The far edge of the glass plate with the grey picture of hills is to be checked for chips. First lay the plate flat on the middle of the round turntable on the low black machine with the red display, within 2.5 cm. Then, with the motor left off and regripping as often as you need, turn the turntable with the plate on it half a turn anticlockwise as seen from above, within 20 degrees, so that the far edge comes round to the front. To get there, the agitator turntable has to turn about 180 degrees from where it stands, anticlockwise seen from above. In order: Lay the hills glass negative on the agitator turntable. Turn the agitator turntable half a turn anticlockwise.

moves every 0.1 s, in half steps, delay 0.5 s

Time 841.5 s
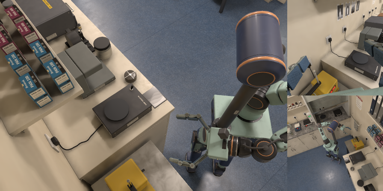C559 R521688319407527524519480596138e661648342

hold
R500480498500498506500
R498446496503494518500
R498416492506488526500
R497400488508486532500
R499392484510486533500
R503388480512486533500
R507388478512486533500
R509388475512488531500
R514390471514488529500
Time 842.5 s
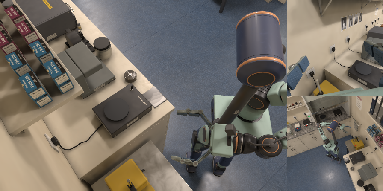C559 R520674318403513519516480597138e666651341

R516390473514488527500
R520390471515488523500
R522392471515490521500e459584418
R524392472515490519500e456556439
R529392474517490515500e462518466
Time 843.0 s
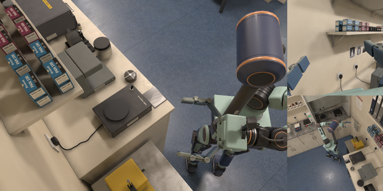C559 R521644312402483506511474596138e675666330

R529392486519490511500e476480497
R530394496516490507500e489450525
R529392512516490501500e497426548
R526398529516488493500e493418556
R515414555515486483500
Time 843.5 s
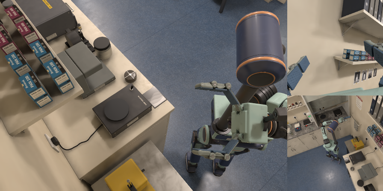C559 R527614305407464492507462592138e669683312

R503436580511486475500
R492464597506486472500
R482488603504484470500
R474508608500486468500
R470526606498486468500
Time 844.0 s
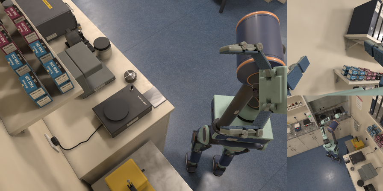C559 R534588307409466479499449586138e665668320

R472538596498488470500
R472548594496488470500
R473558590496488470500
R473568584496490472500
R474574576496492474500
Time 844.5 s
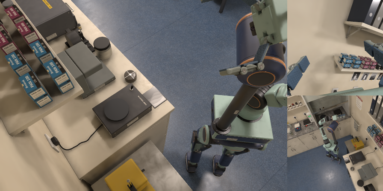C559 R530580336407496464471448581138e656646340

R478582569496492474500
R480588567496492474500
R482590563497492476500
R483596555497494478500
R485598549499496480500
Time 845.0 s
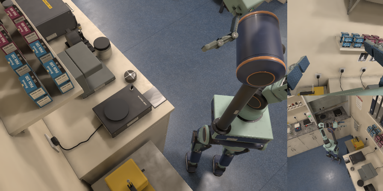C559 R522596360414520453449462577138e645636357

R489600547499496480500
R491602545499498480500
R491604543501498482500
R492602537501498484500
R492606537501498484500
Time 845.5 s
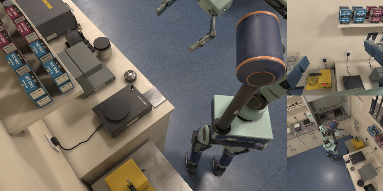C559 R517621377423536446437476574138e636632367

R494608534503500486500
R496608532503500486500
R496606528503500486500
R494606530503502488500
R496608530503502488500
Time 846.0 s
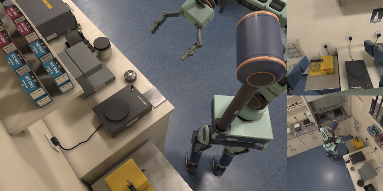C559 R514649389432547444432488572138e630631373

R498608530503502488500
R496608530505502488500
R494606528505502490500
R496606526505504490500
R496608528505504490500
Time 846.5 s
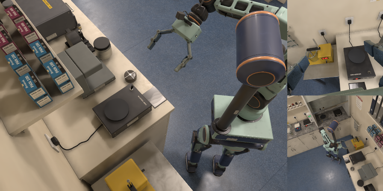C559 R513679398438556445431494572138e624630380

R496606528506502492500
R496608528506504492500
R496606526506504492500e456516541
R494604526506504492500
R492608529508504492500
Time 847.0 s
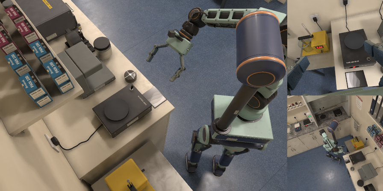C559 R511708406443564448432498573138e616631390

R494608530508504492500
R496608528508504492500
R494604528508506492500
R492598527506506494500
R493584522506504496500
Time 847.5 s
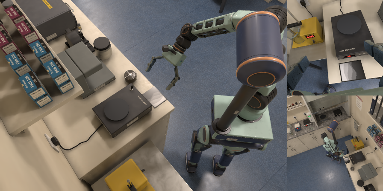C559 R509738413446570453434500575138e604635402

R495568520506502496500
R499544512504502496500
R498516504
hold
hold
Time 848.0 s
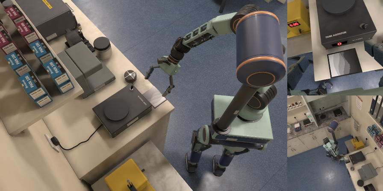C559 R507767421450576458437501577138e590645417

R500504500
R502530500
R504560498e476532530
R502578498
R502582498
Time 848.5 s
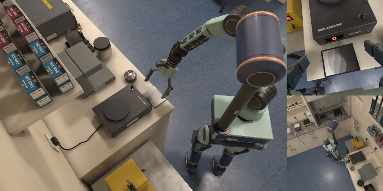C559 R506774423451577460437500578138e585650422

R502564502
R502540502
R500518498
hold
R500500500
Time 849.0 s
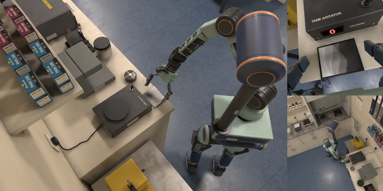C559 R507788422451577460437500578138e581656428

R500500500500500500460
R500500500500500500460
R500500500500500500460
R500502500500500500490
R498506500500500500490
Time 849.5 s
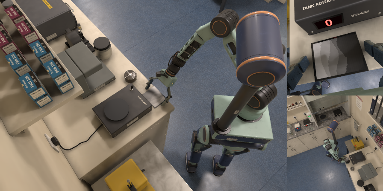C559 R507796422451577460438500578138e578663434

R498506500500500500490
R498506500500500500490
hold
hold
hold
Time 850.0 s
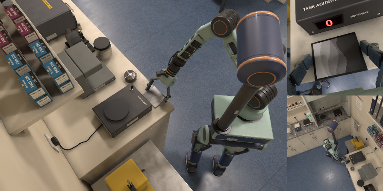C559 R507795422451577460437500578125e578663434

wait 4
R498484500
R498460500
R500430498
R500408498
R492402496
R481406491500500500500
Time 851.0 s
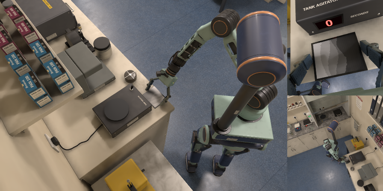C559 R507795423451577460437500578124e578663434

R455424477
R430446462
R415468455
R411482453
R409494451
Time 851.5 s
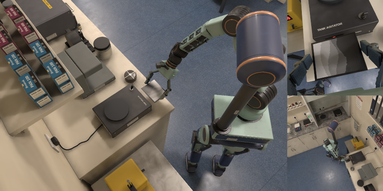C559 R506773422451577461438500578124e585650422

R407500449
R409506451
R409512453
R413516455
R419518457
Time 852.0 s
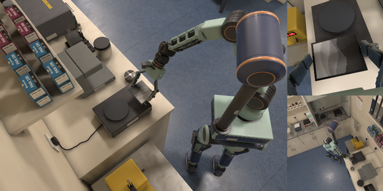C559 R486762411451578460437501578124e581648413

R434516464
R455514477
R475506489
hold
hold
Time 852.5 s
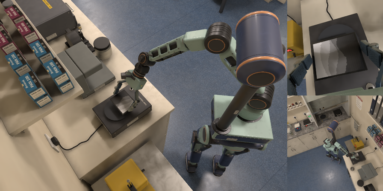C559 R461765397452578460437501578124e566657408

R502500500
R502504500
R502518500
R502532500
R502534502
